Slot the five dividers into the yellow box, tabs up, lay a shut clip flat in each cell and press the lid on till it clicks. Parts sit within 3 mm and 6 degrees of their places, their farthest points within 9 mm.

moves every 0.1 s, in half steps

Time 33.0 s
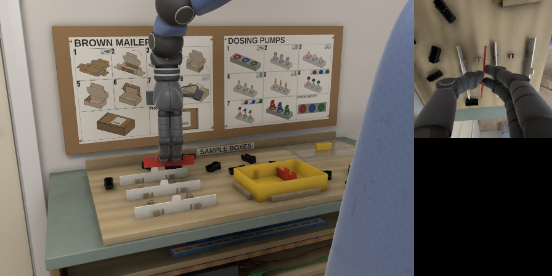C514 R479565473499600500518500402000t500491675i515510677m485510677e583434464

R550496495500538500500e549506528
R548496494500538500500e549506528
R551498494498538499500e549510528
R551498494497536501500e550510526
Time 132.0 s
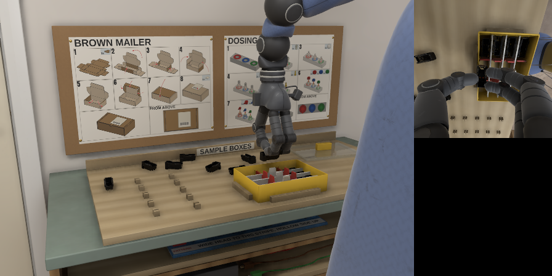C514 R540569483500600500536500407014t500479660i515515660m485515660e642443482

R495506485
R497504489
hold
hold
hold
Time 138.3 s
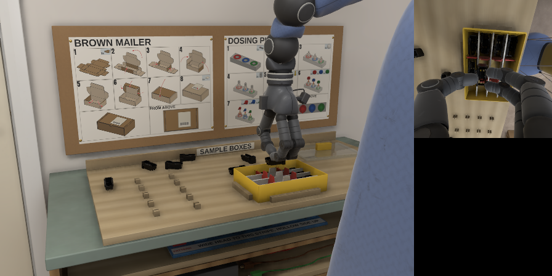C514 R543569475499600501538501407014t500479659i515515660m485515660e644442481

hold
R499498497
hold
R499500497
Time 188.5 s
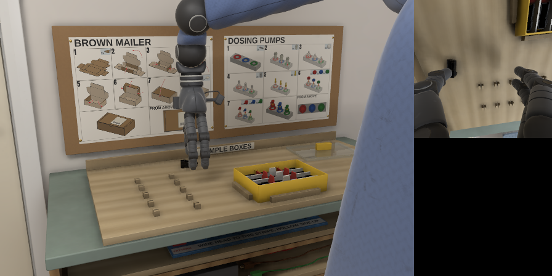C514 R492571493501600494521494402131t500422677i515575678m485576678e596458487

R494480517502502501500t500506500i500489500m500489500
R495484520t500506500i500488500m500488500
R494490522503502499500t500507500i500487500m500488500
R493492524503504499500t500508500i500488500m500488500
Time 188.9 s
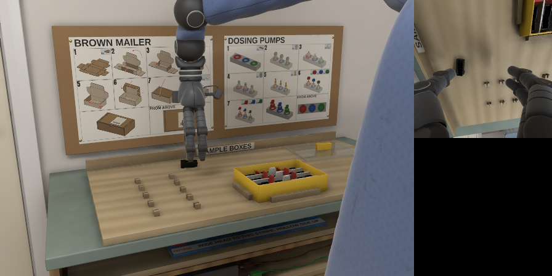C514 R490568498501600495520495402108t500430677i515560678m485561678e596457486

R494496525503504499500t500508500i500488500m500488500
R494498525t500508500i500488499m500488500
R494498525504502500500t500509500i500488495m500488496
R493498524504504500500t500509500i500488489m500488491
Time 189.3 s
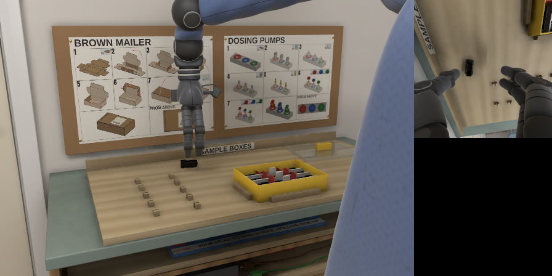C514 R489568504501600496518496402082t500441677i515544675m485546676e594457486

R493498524t500510500i500487484m500487483
R493502524502502501500t500509499i500489487m500488486
R494504522503502502500t500511493i500490493m500490491e488506500
R494508522504504500500t500512488i500497498m500497497
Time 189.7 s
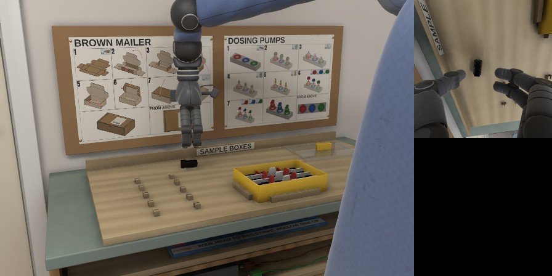C514 R488569509500600498516498401054t500454673i515530660m485531660e592458486

R496510518t500512485i500496500m500496500
R495514516503502499500t500512488
R496518514503502502500t500510493
R498522508503504502500t500502501
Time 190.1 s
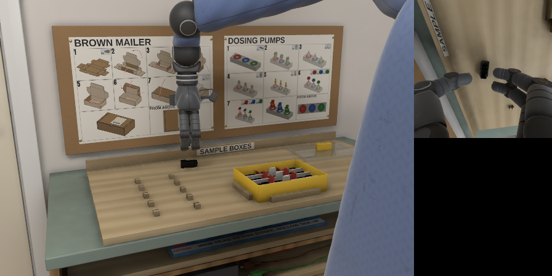C514 R487573513500600500514500401037t500469659i515528660m485528660e591460486

R498524503t500497504i500497499m500497499
R498524499t500499500i500500499m500499500
R499522497i500501500
R499518497t500502497m500501500
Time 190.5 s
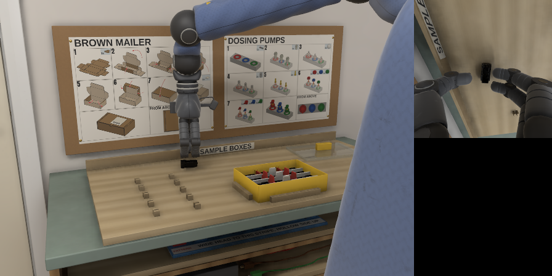C514 R487578513500600500513500401037t500467660i515527660m485527660e590463488

R499510497t500503499i500500501
Rt500503499
hold
hold
R499500494t500505500i500495500m500495500
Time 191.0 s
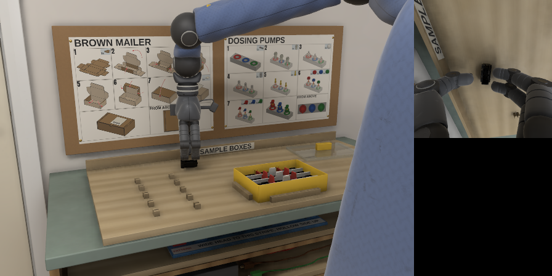C514 R487580513500600500513500401035t500470658i515527660m485528660e590464488

R501502491500502500500
R502508489t500504500i500495500m500495500
R502512489500502500500t500503500i500495500m500495500
Rt500503500i500495500m500495500
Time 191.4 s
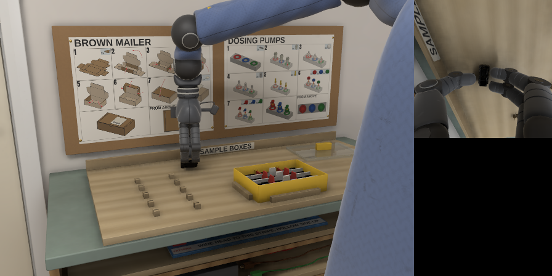C514 R487582512500600500511500401024t500475659i515521660m485522660e591466489

R499502494t500503500i500495500m500495500
Rt500504500i500495500m500495500
Rt500504500i500495500m500495500
Rt500504500i500495500m500495500
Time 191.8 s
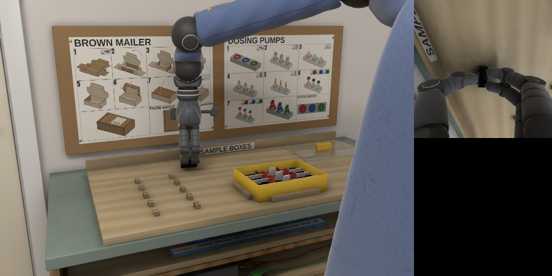C514 R487582511500600500511500401014t500479659i515516661m485516660e591466489

Rt500500499i500499500m500499500
Rt500502498i500497498m500498499
R498496499t500505496i500496497m500497497
R498484499t500507496i500495497m500495497
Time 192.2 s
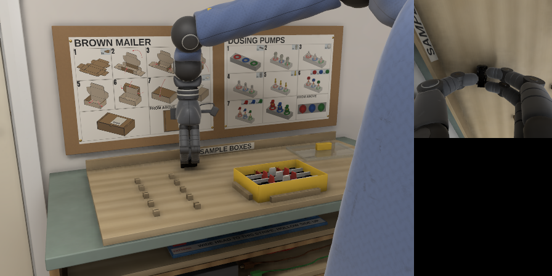C514 R487582512500600500511500401014t500479659i515515660m485515660e591466489

R499470497
R503450495501498498500t500508496i500493497e499472486
R509438489501496498500e504462482
R521440473500492500500
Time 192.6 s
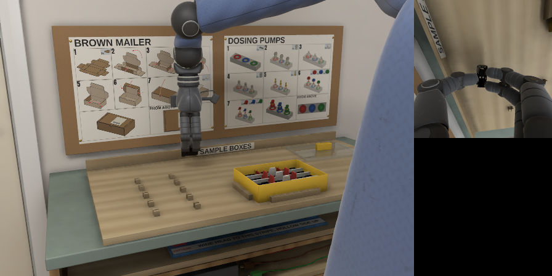C514 R489572510500600501513501401014t500479659i515515660m485515660e592460486

R540456454500490500500
R557476438500490500500
R568490427498490499500
R572498420498490499500e569486507
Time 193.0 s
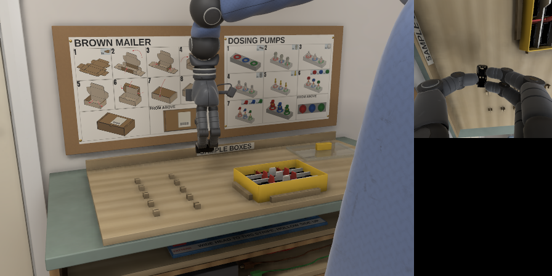C514 R501568497500600501521501402014t500479659i515515661m485515660e605454487

R574498418498490499500
R572498417498490499500
R572498420498488499500
R574498421498488499500e561490500
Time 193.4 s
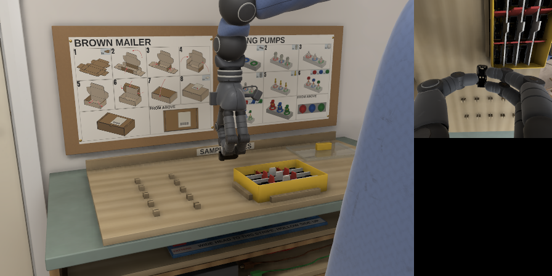C514 R516568481499600501529501404014t500479659i515515661m485515660e620452488

R574498418498490499500e559488496
R574498418499490497500
R572498420499490497500
R567500426497490498500
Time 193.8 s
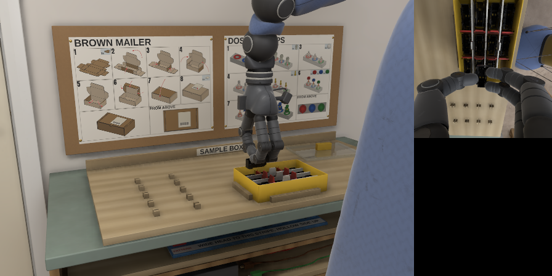C514 R530568466499600502535502406014t500479659i515515661m485515660e632449486

R560502433497492498500e543500498
R542506451e529502499
R523508470e515506502
R508508486e509508505
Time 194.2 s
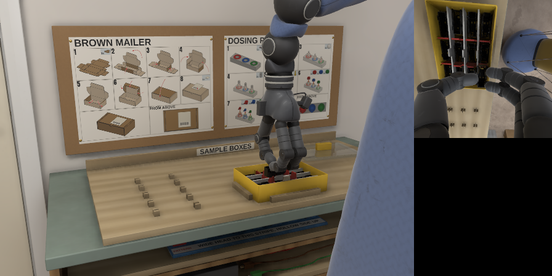C514 R540569456500600500538501407014t500479659i515515661m485515660e638449486

hold
hold
hold
R488498493
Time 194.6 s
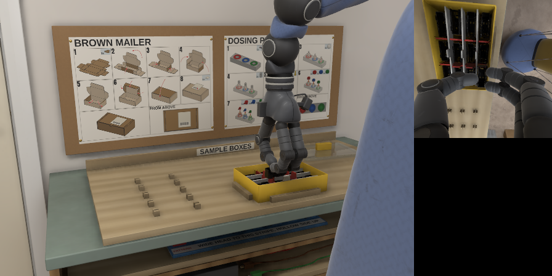C514 R540570456500600500538500407014t500479659i515515661m485515660e638449486

R477500488
R473504486
R480508487
R489514491
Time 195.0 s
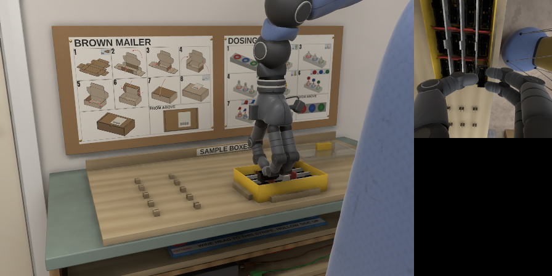C514 R535571454500600500538500407014t500479659i515515661m485515660e632449487

R496518495
R499518497
R499512497
R499504497
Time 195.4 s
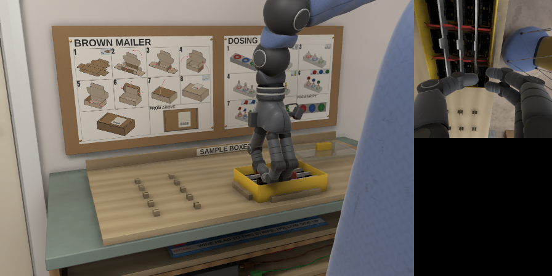C514 R535575454500600500538500407014t500479659i515515661m485515660e630452488

R499500497
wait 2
R498496499t500506497i500495498m500496498
Rt500502499i500498499m500499499
R499492497t500499500i500501500m500501500
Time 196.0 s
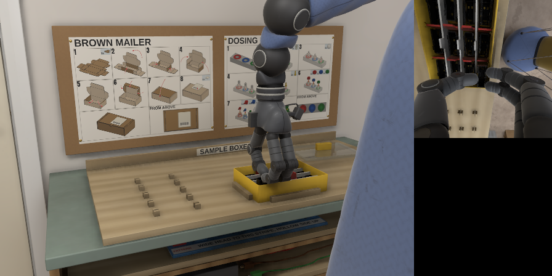C514 R535575454500600500538500407014t500479659i515515661m485515660e630452488

R499488497t500498500i500502500m500502500
R498480496t500496500i500504500m500504500
R491472499t500491500i500511500m500510500
R472470504t500493500i500511500m500510500e485484491
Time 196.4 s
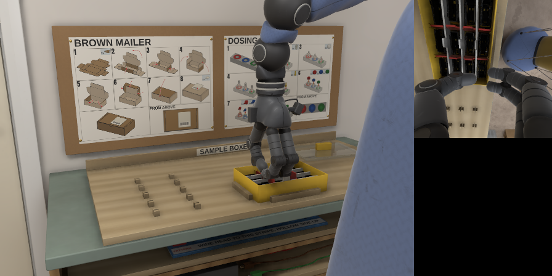C514 R534571454500600500538500407023t500474659i515520661m485520660e631450487

R449474511t500496500m500508500e466484491
R425484515e443492493
R417490517
R433494513t500501500
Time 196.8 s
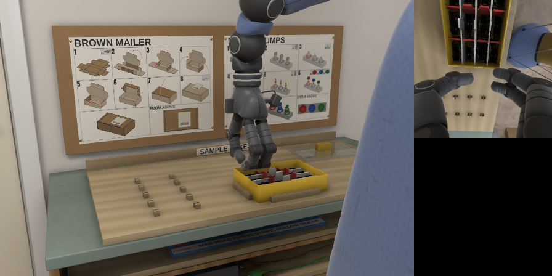C514 R521568457501600500538499407035t500470659i515528661m485527660e620447485

R458494507
R483496501
hold
hold
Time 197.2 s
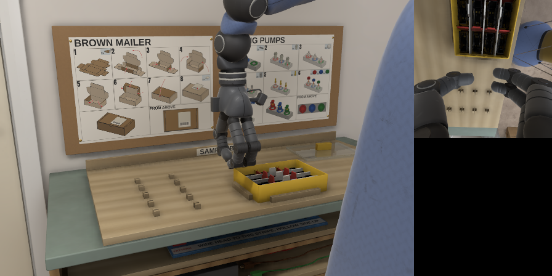C514 R515567458500600500538500407034t500471659i515528661m485528660e615448484

hold
Rt500499500
Rt500493507i500507506m500507507
Rt500475517i500526516m500527517
Rt500452518i500548518m500548518
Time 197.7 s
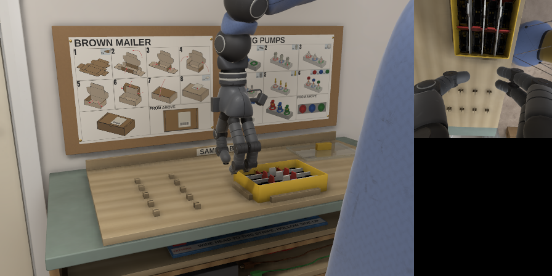C514 R515567458500600500538500407067t500455672i515545673m485545673e615448485

Rt500453511i500552510m500552510
Rt500464501m500535501
Rt500481498i500517498m500517498
Rt500492498
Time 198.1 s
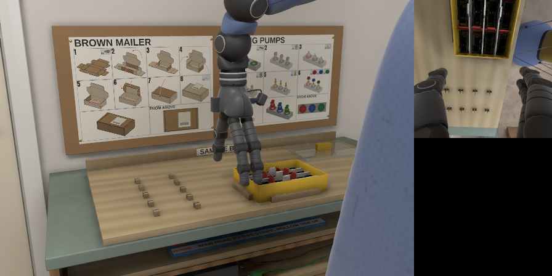C514 R515567458500600500538500407152t500411678i515589679m485589679e615448484

hold
R501498498
R510498499
R526498500
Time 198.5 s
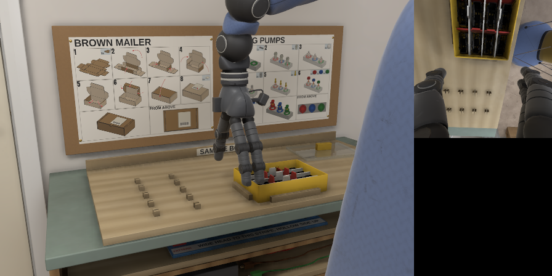C514 R517567459500600500538500407152t500408677i515591678m485591678e616448485

R552500504
R576500507e579502509
R594502508e595504506
R599502507e603508504
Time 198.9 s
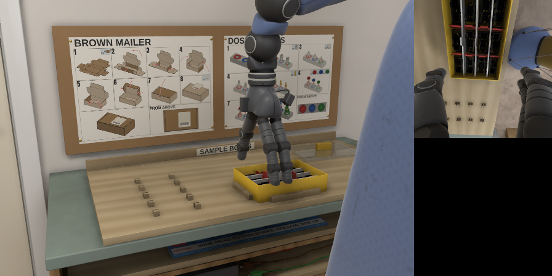C514 R534568460500600500538500407152t500408677i515591678m485591678e631448486

R594502508e597512503
R580502507e584512500
R553506502
R526510500
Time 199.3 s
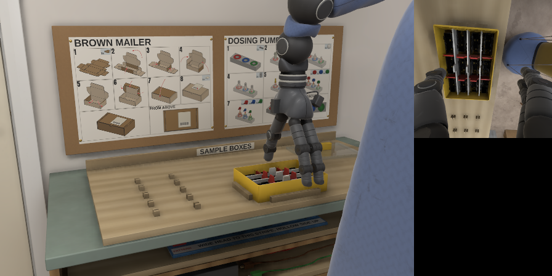C514 R548569462499600500538500407152t500408677i515591678m485591678e648450486

R507506500
hold
hold
hold
R500498496
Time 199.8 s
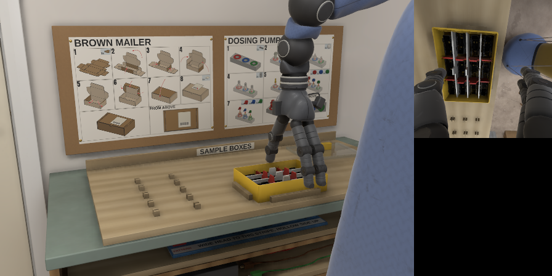C514 R549570462500600500538500407152t500408677i515591678m485591678e649451486

R500502493
R500506493
R499508494
R500508496
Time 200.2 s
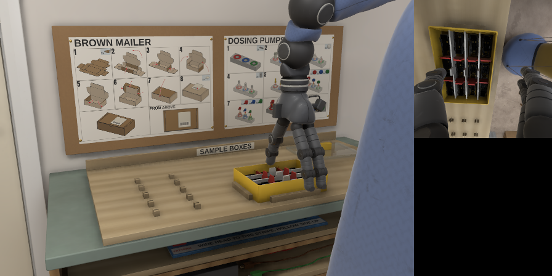C514 R549572461500600500538500407152t500408677i515591678m485591678e648452487

R499508497
R499510497
R499510497
R499510497502500501500
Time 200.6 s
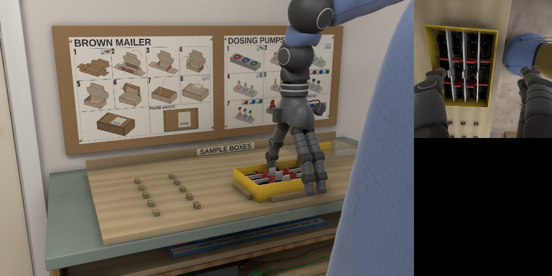C514 R549574461500600500538500407152t500408677i515591678m485591678e648453488

R499508497
R499508497
R499508497
R499506497
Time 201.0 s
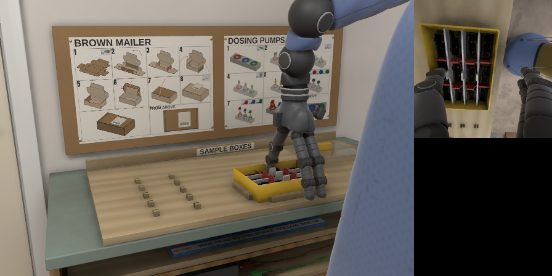C514 R549577461500600500538500407152t500408677i515591678m485591678e647454489

hold
R498500496
R496500495
hold
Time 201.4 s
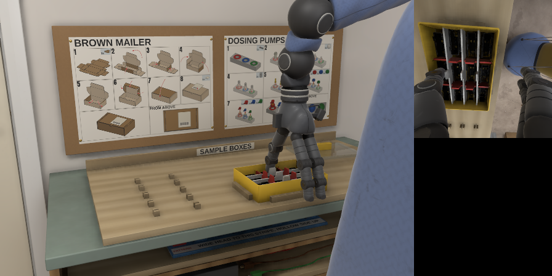C514 R549577461500600501538501407152t500408676i515591678m485591678e647455489

R497498498
hold
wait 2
R499494497
R499490497
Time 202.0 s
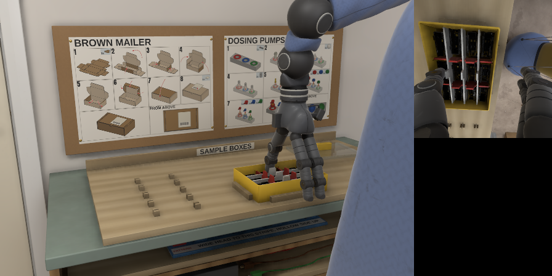C514 R549577461500600501538501407152t500408676i515591678m485591678e646455489

R499480497e509490494
R499474497e511486490
R499470497e511486490
R501470498
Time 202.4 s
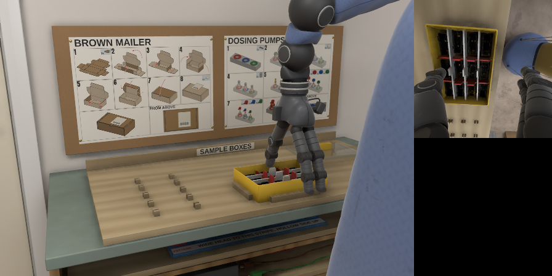C514 R549572461500600501538501407152t500408677i515591678m485591678e648452487

R512474503
R528484508
R548492518
R561496523e575514492
